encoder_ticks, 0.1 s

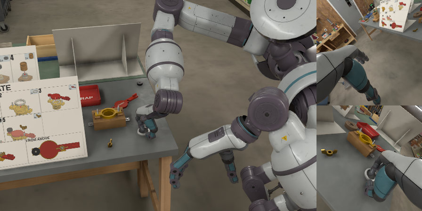R joints 142 17 -117 116 79 -100 156, 638 -21 3, 2 -4 -100, 50 -86 5, 6, tips 24 39 133, 26 77 135, 8 54 93. L joints 24 72 56 131 85 -102 26, 480 496 265, 0 0 -100, -100 0 0, 119, tips 21 14 152, 30 -130 154, 6 -130 154. Torso joints 287. Base. Camera 606 1170 925, -1 -83 -55, -100 1 0
3668,2243,719,3371,2947,910,3825,6,24,39,133,26,77,135,8,54,93,2321,2869,2682,3537,3012,890,2346,119,21,14,152,30,-130,154,6,-130,154,287,0,0,2048

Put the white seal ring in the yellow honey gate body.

3664,2242,717,3371,2943,911,3828,6,24,39,133,27,77,135,8,54,93,2321,2869,2682,3537,3012,890,2346,119,21,14,152,30,-130,154,6,-130,154,287,0,0,2048
